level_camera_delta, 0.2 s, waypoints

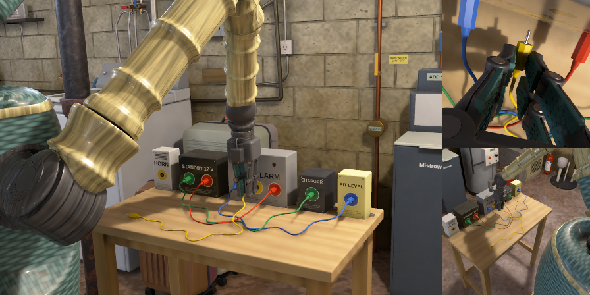R 53 442 1416, 5 100 7, 86 0 -52, 13. Camera 507, -1 22 98, 100 5 0

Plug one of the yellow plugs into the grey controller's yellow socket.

R502500502500500500487
